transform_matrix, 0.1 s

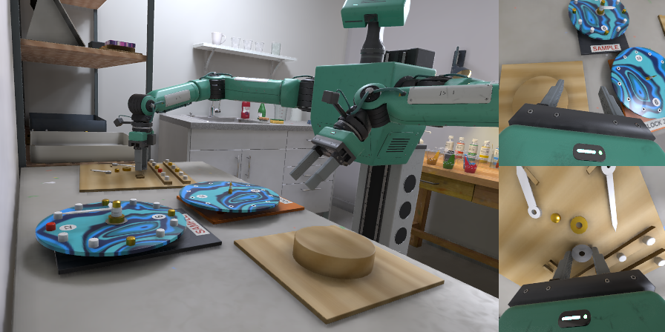R 679 -389 31, 0 0 -100, -57 -82 0, 39. L 509 269 139, 64 -17 -75, -26 -97 0, 70. Base. Camera 962 799 292, -51 -84 -19, -86 50 8
right matrix: 0.821 -0.571 0.000 0.679 -0.571 -0.821 0.004 -0.389 -0.002 -0.003 -1.000 0.031; gripper: 0.039
left matrix: 0.721 -0.261 0.642 0.509 -0.195 -0.965 -0.174 0.269 0.665 0.000 -0.746 0.139; gripper: 0.070
base: 0.000 0.000 0.000

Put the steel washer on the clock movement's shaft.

right matrix: 0.821 -0.571 0.000 0.677 -0.571 -0.821 0.004 -0.387 -0.003 -0.003 -1.000 0.071; gripper: 0.037
left matrix: 0.721 -0.261 0.642 0.508 -0.194 -0.965 -0.174 0.269 0.666 0.001 -0.746 0.140
